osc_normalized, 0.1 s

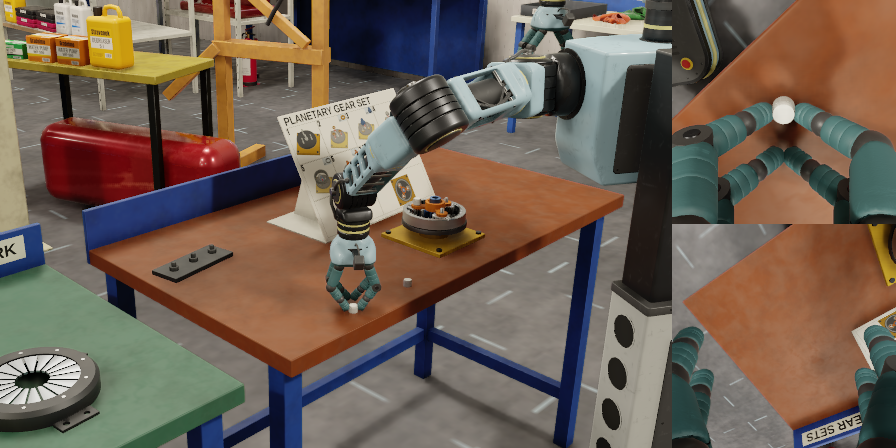R 564 -79 363, 0 0 -100, 0 100 0, 112, tips 19 -66 131, 19 66 131, -19 66 131, -19 -66 131. L 162 511 16, 1 0 -100, 17 99 0, 12, tips 18 14 130, 19 -15 130, -19 -7 128, -19 7 128. Base. Camera -1178 924 723, 89 -25 -37, -27 -96 1

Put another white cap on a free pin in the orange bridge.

[0.000, 0.000, 0.000, 0.000, 0.000, 0.000, -1.00, 0.000, 0.000, 0.000, 0.000, 0.000, 0.000, 0.000, 0.000, 0.000, 0.000, 0.000, 0.000, 0.004, -0.001, 0.064, 0.000, 0.000, 0.000, 1.00, 0.000, 0.000, 0.000, 0.000, 0.000, 0.000, 0.000, 0.000, 0.000, 0.000, 0.000, 0.000, 0.000, 0.000, 0.000]
